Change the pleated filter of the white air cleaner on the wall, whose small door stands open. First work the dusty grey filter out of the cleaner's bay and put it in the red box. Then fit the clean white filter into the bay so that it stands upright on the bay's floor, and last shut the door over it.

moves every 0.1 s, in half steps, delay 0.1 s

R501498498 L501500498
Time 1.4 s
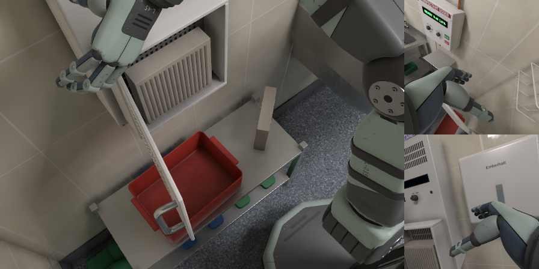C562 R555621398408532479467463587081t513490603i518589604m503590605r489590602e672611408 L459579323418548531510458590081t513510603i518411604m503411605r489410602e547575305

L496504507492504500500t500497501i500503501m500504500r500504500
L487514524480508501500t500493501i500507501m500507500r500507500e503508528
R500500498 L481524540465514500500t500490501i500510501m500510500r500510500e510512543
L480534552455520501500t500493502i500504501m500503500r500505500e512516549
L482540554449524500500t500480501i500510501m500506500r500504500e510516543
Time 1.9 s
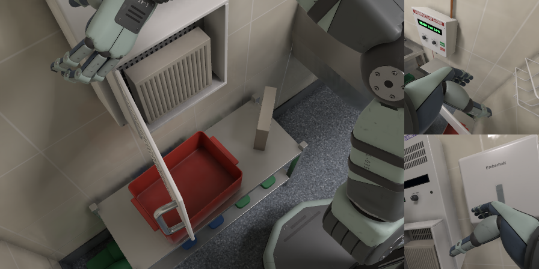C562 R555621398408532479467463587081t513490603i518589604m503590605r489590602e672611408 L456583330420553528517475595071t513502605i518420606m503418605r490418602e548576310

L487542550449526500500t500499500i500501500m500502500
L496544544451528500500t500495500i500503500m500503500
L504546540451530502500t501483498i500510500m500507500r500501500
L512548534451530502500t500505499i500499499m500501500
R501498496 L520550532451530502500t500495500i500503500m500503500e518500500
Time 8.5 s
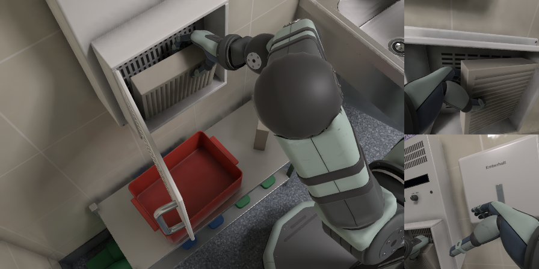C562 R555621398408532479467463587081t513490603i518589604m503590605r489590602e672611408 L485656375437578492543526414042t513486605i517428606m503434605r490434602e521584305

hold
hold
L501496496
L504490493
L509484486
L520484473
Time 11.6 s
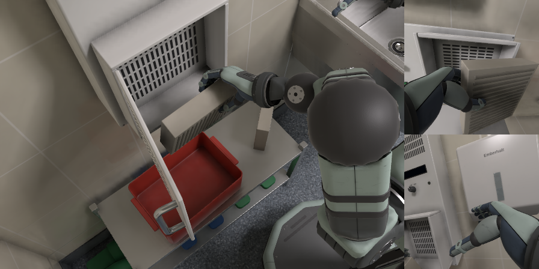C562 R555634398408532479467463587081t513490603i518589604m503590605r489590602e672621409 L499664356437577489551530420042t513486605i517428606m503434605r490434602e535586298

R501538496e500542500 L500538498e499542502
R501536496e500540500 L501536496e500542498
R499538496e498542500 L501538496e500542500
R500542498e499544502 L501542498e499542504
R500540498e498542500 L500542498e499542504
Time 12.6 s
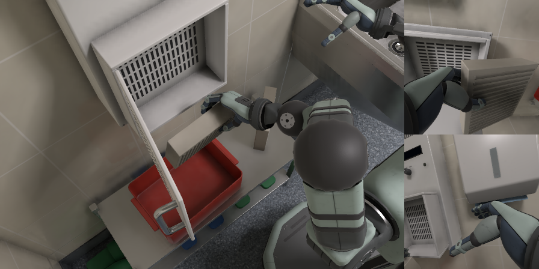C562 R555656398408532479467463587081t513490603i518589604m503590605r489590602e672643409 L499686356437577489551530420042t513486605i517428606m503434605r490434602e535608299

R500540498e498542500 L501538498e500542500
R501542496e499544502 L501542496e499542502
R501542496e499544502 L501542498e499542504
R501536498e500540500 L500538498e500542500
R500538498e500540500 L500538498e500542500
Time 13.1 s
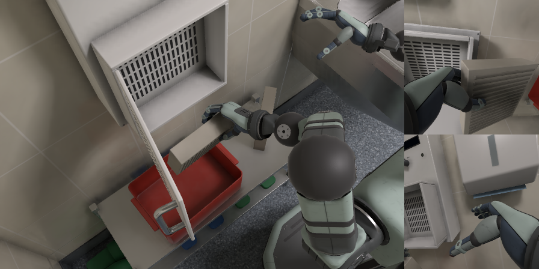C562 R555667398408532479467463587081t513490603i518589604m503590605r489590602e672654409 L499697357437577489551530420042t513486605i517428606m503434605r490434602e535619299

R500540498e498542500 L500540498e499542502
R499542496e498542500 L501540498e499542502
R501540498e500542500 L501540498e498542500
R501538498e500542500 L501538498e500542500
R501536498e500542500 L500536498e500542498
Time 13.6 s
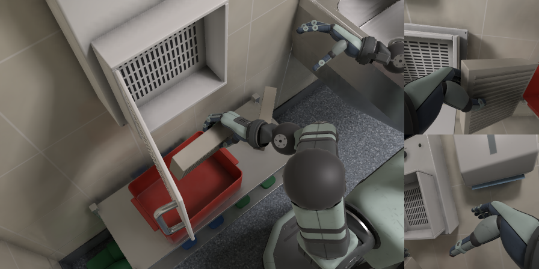C562 R555678398408532479467463587081t513490603i518589604m503590605r489590602e672665409 L499708356437577489551530420042t513486605i517428606m503434605r490434602e535630299

R500530498e500538498 L500530498e500542492
R499522496e499528496 L501522498e498532490
R501510496e500516498 L501510498e499518496
hold
hold
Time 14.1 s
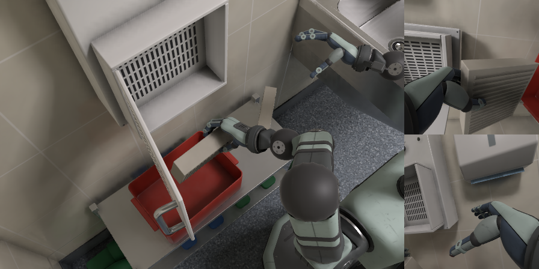C562 R555684398408532479467463587081t513490603i518589604m503590605r489590602e672673408 L499714356437577489551530420042t513486605i517428606m503434605r490434602e535638297

R500502498
hold
hold
L487522513488500503500
L471546532475500506500
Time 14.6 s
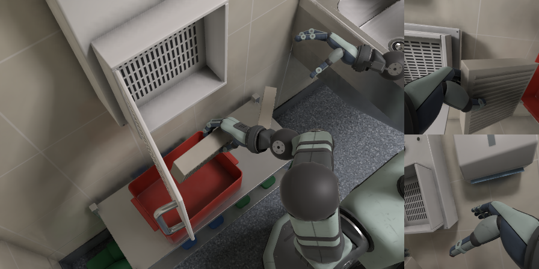C562 R555684398408532479467463587081t513490603i518589604m503590605r489590602e672673409 L498714357437577488551530420042t513486605i517428606m503434605r490434602e535638297

L454570548463506509500
L442586549460514512500
L438594540462526513500
L441598529466536512500
L450604508473542507500e419564524
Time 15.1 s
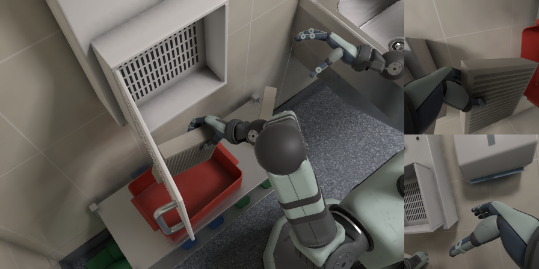C562 R555684399408532479467463587081t513490603i518589604m503590605r489590602e672673409 L484734368428564473538505408042t513486605i517428606m503434605r490434602e527649320

R501498496 L461610491481544498500e403564488
L478614478492540485500e389564449
L495614472502534475500
L502612473510530467500
L502606481514526464500
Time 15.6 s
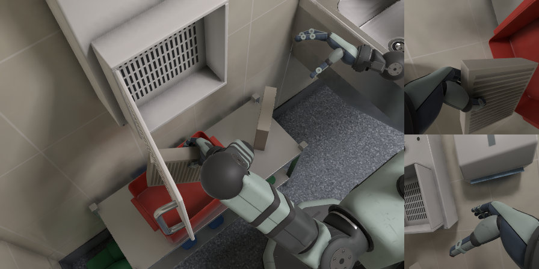C562 R555684398408532479467463587081t513490603i518589604m503590605r489590602e672673408 L478765366428570492504493400042t513486605i517428606m503434605r490434602e503666314

L500592490513522470500
L500498498500500500500
hold
R499498496 L500502498
hold
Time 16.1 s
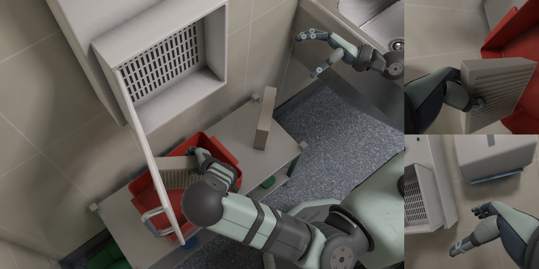C562 R555684398408532479467463587081t513490603i518589604m503590605r489590602e672673409 L478773364435576499497496400042t513486605i517428606m503434605r490434602e493675304

R499498496
hold
L502502508501492498500
L505512519503482495500
L508522535505470495500
L513528546506458492500
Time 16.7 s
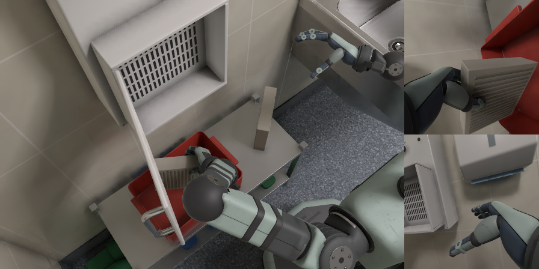C562 R555684398408532479467463587081t513490603i518589604m503590605r489590602e672673408 L478775366436577496503497400042t513486605i517428606m503434605r490434602e494676308

L516530550508456492500
L515532544508458492500
L512536532507466494500
L508540523505476497500
L503542512503488497500
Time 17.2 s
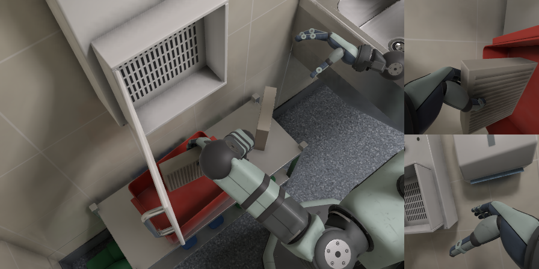C562 R555684398408532479467463587081t513490603i518589604m503590605r489590602e672673408 L481784377446582479537501407042t513486605i517428606m503434605r490434602e502686332

L501540504
L500534498500498500500
L501526498
L501516498
hold
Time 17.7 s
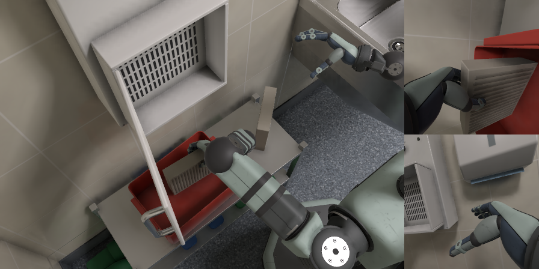C562 R555684398408532479467463587081t513490603i518589604m503590605r489590602e672673408 L482794379449583477543502410042t513486605i517428606m503434605r490434602e503695337

Lm501507500
hold
hold
Lt499487497m500508498r500502500
L500498500
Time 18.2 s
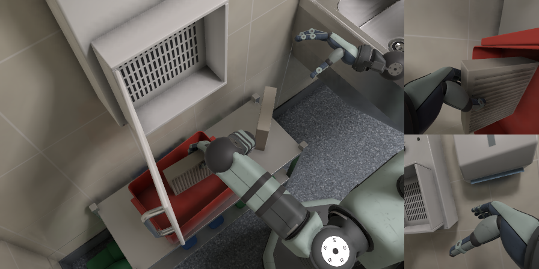C562 R555684398408532479467463587081t513490603i518589604m503590605r489590602e672673408 L482795379448583477543502410042t513486605i517428606m504434606r490434602e504696337

L500498502
hold
L500498500
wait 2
L500500498
L500504498500500502500
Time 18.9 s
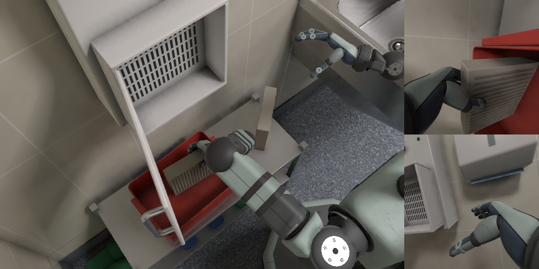C562 R555684398408532479467463587081t513490603i518589604m503590605r489590602e672673408 L482795379448583477543502410042t513486604i517428606m504434606r490434602e504696337

L501508498
L501510498502500501500
L501510498
L500510498502500501500
L500510498
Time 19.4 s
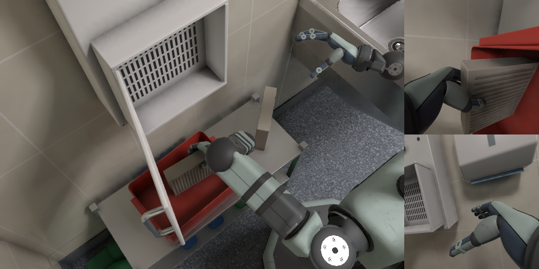C562 R555684398408532479467463587081t513490603i518589604m503590605r489590602e672673408 L482797379448582478543503410042t513486604i517428606m504434606r490434602e504698338

L501510498
L502510500
L500498498
L501496498
hold
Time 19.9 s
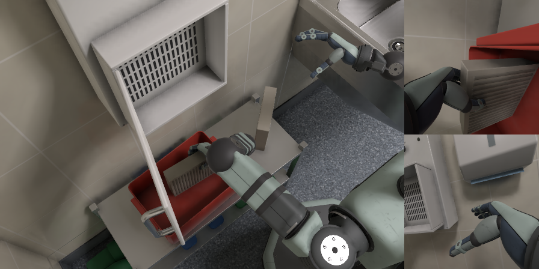C562 R555684398408532479467463587081t513490603i518589604m503590605r489590602e672673408 L482799379447582478543504410042t512486604i517428606m504434606r490434602e504699339

hold
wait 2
Lt501489498m500506499
L500496498t500495500i501500500m500502500r500501500
L500494498t499500500i500499500m500499500r500499500
L500492498t499501500
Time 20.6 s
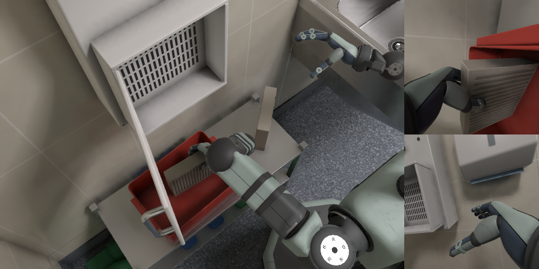C562 R555684398408532479467463587081t513490603i518589604m503590605r489590602e672673408 L482798379447582478543504410043t513486604i517428606m504434606r490434602e504699339

L502480500i500499500m500499500r500498500
L502464500500502500500t500501500i500498500m500499500
L502448500499512502500t500502500i500497500m500498500r500497500
L504440501498522507500t500507500i500493500m500493499r500493500
L515440511498536511500t500512500i500490500m500489499r500489500
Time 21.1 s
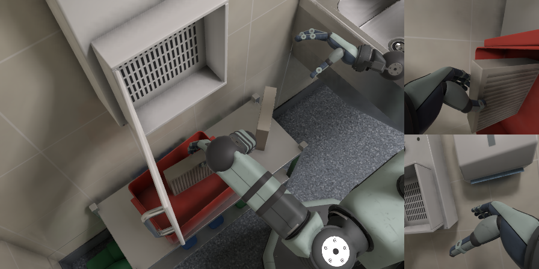C562 R555684398408532479467463587081t513490603i518589604m503590605r489590602e672673408 L482791379446582480540504408047t512488604i518425606m504432606r489432602e504693337

L528444522497550515500t500514500i500491499m500487499r500487500
L539450532497556515500t500512500i500492498m500490500r500489500e505450478
L547458540497556515500e508458484
L554466547499556513500i500496499
L560476551500558510500
